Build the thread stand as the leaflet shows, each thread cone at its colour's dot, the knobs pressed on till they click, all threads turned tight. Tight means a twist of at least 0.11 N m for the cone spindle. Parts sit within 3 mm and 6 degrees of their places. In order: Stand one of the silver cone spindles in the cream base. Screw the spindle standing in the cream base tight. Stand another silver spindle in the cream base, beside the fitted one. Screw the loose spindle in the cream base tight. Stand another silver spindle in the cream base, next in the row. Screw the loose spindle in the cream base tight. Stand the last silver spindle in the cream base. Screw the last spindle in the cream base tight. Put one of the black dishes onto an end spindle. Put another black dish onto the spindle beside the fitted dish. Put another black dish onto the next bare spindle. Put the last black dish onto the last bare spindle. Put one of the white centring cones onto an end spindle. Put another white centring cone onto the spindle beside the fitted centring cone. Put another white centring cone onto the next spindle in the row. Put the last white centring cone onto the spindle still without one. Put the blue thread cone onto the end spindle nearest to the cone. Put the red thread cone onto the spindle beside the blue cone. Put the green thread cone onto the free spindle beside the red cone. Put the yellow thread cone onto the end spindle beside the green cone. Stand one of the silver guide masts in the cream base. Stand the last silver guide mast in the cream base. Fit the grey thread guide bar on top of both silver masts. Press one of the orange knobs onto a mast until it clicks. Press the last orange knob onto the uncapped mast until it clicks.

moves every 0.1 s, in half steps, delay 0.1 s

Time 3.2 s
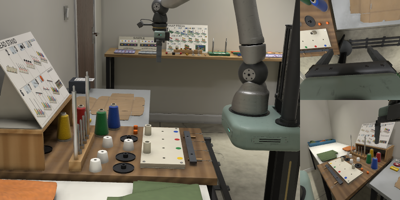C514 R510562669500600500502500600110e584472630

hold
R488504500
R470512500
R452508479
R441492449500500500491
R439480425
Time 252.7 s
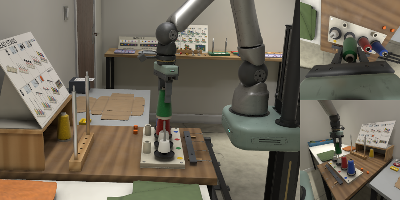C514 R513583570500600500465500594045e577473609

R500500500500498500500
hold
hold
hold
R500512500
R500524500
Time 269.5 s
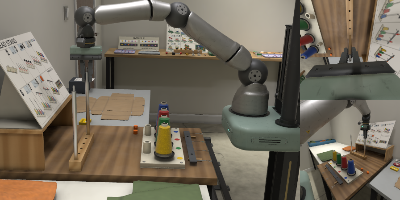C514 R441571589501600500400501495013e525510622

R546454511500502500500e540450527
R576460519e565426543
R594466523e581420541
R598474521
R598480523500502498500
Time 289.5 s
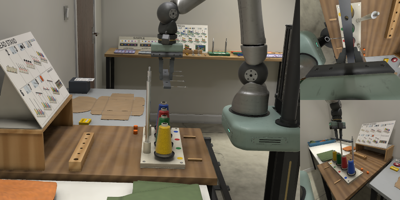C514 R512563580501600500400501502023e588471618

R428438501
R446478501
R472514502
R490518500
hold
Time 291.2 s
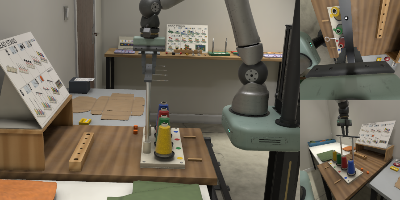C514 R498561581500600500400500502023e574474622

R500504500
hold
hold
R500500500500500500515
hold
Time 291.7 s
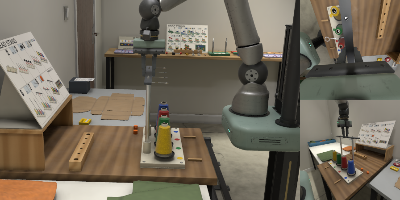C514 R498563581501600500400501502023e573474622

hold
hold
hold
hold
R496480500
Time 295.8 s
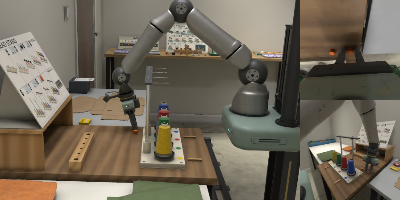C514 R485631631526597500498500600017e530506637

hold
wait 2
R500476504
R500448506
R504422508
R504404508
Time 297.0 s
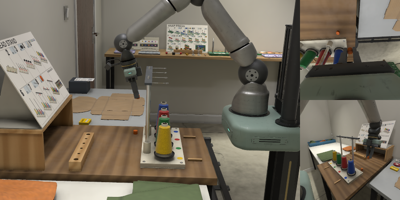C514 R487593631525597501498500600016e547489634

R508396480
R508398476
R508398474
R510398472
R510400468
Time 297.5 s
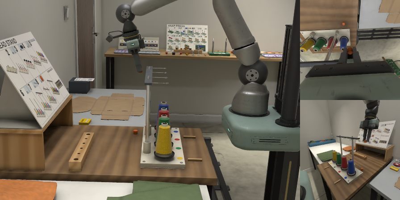C514 R490564625526597501498500600016e560480629

R511400462500502500500
R513402460
R517406454
R517420446
R521466442
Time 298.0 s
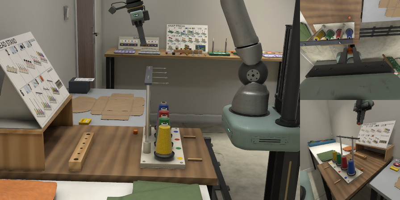C514 R494537613525597500498500600016e568476624

R525518442
R521562460
R512586482e498502506
R506578496
R502556502
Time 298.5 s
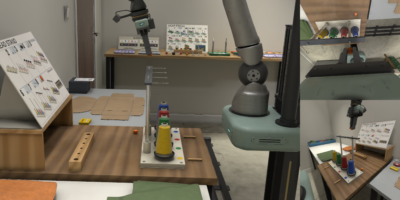C514 R499548603526597501498500600016e571475622

R502528500
R500508500
hold
hold
R500510500
R500518500
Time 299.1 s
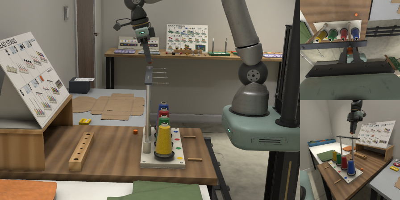C514 R499553603526597500498500600016e570476622

R500520500
R500518500
R500516500
R500514502
R500514502
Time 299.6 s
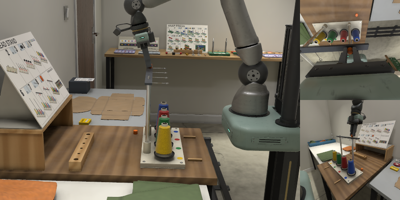C514 R499558603526597500498500600016e568476622

R500516500
R498520500
R500522500
R500524500
hold
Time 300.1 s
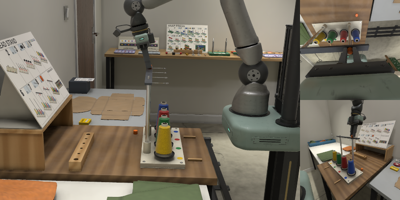C514 R499559603526597500498500600017e568476623

hold
hold
R502510502
R502500502
R502498500
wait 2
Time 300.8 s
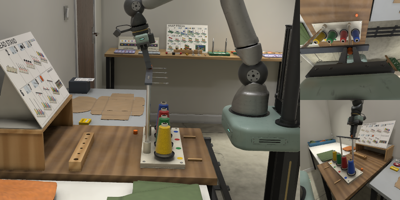C514 R499559603526597500498500600016e568476622

R500498500500500500513
hold
hold
hold
hold
hold
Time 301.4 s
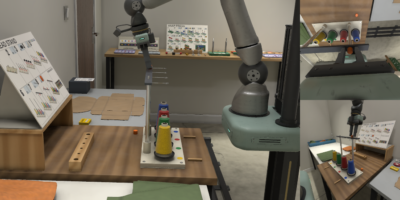C514 R499559603526597500498500600029e568476622

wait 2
R498478500
R496458504
R482460516
R466478529
R459524533500504496500
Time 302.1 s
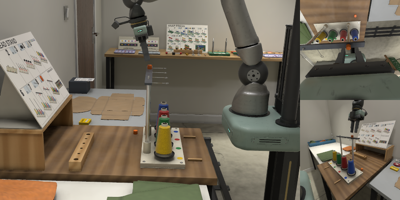C514 R496552605525597500498500600029e568476623

R464568531500510494500
R468590528500520492500
R472594526498530488500
R476592522496538484500
R476594520496542484500
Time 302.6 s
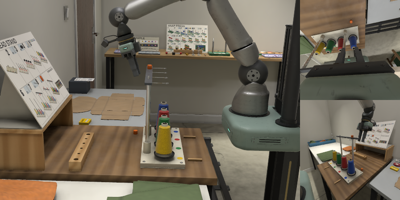C514 R487572613534594494517500598029e553484627

R478594516496540484500
R480594514494534486500
R482596516496526492500
R486596516498516496500
R488596514498506498500
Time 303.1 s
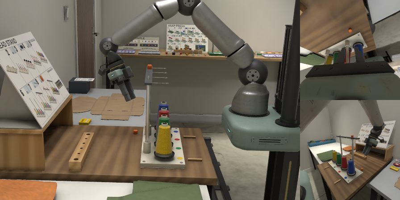C514 R481598618541589478547500588029e536499634

R490592510
R498572504e476536514
R504548500
R504522500
R502506498
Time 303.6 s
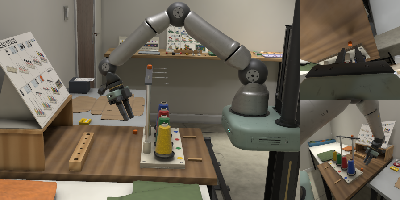C514 R480618619541588477549500587029e527510637

hold
hold
hold
R508516496
R516532492
R518538488
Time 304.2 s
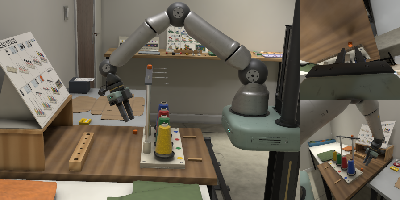C514 R481619619541588477548500587029e527510637

R518540488
R518538490
R514530494
R508516496
hold
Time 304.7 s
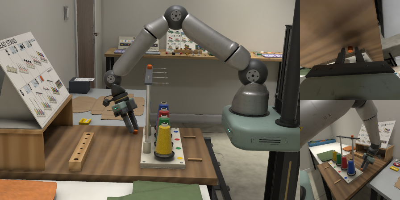C514 R486629616541588477548500588029e525513637

hold
R500500500500500500479
hold
hold
hold
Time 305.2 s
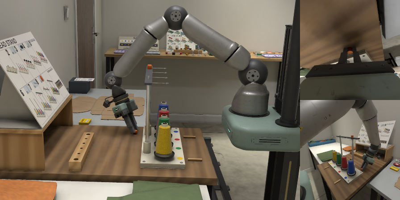C514 R486630616541588477548500588017e525514637

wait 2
R498478500
R496452498
R494426492
R492410486
R492404480
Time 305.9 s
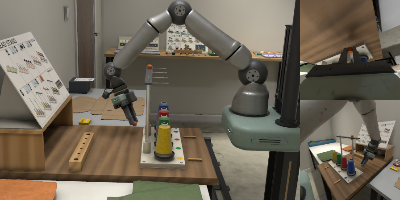C514 R485618615541588477548500588017e528508636

R494402476
R496402472
R500404468500502500500
R503406462
R503406460
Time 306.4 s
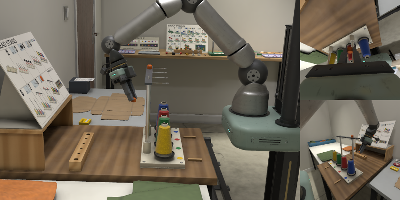C514 R484590607540589477549500587017e538496630

R505408458
R507410458
R509410456
R509410452500502498500
R509414448e518486488
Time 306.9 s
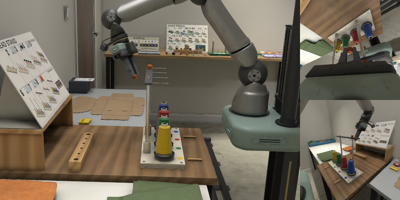C514 R486564595540589477549500587017e547488625

R511416446
R513416446
R515418442
R517422436
R519428432
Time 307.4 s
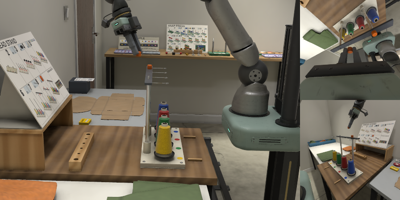C514 R489541580541588477550500587017e552484620

R523440426498502500500
R525460422
R525510432
R523560450500500500500
R516584474
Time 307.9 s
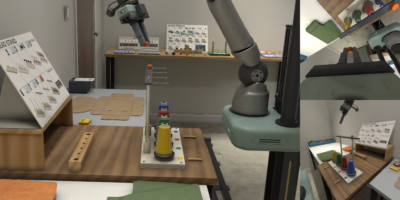C514 R496534560540588476551500586017e554483613

R510588494
R504572504
R502550504
R502526502
R500508502
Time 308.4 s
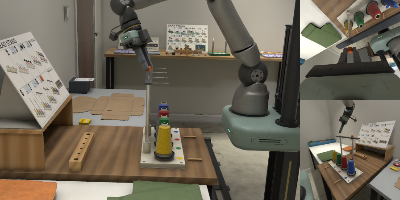C514 R498553559540588476551500586017e554483612

hold
hold
hold
R500510500
R500518500
R500520500
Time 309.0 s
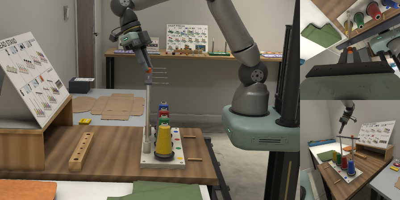C514 R498554559540588476551500586017e554483612

R500518500
R500516500
R500514500
R500512500
R500516500
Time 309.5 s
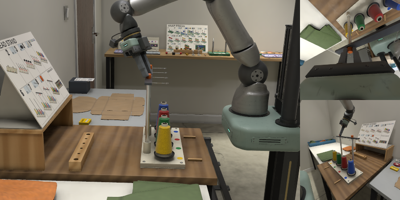C514 R498558559540588476551500586017e553484612

R498522500
R498526500
hold
hold
hold
R500512500
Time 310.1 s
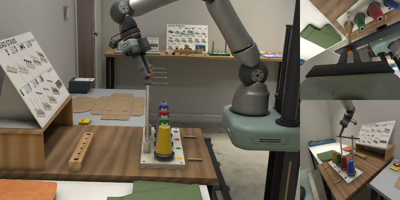C514 R498559559541588475551501586017e552484612

R502502500
R502500500
hold
hold
R500500500500500500513
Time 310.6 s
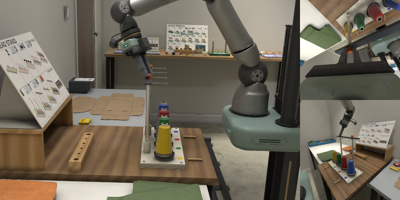C514 R498559559540588476551500586017e553484612

hold
hold
hold
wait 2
R498482498502500502500
R498462494504500504540
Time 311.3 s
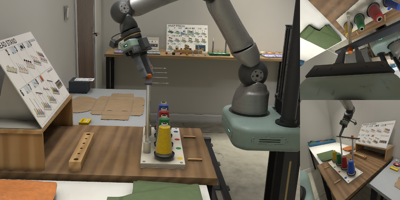C514 R498558559540588476551500586030e553484612

R498446480506500512500
R495438464510500518540
R495446446514500522524
R493464436514500522500
R495482446508500514500
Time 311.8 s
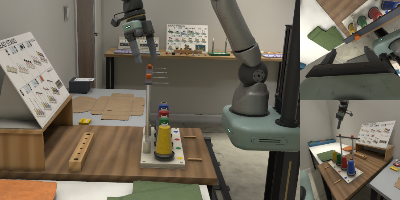C514 R497544549526595484551500586090e557482608

R497494462504500508500
R498500482
hold
R500500500
hold
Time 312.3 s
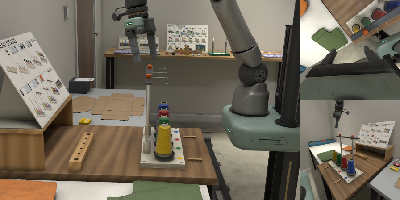C514 R496542542521597487551500586090e557483603

hold
hold
hold
hold
hold
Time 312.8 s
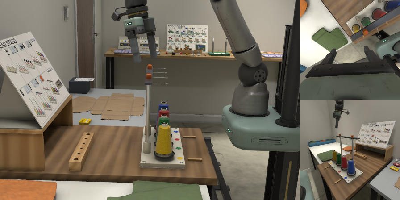C514 R496542542521597487551500586090e557483603

done
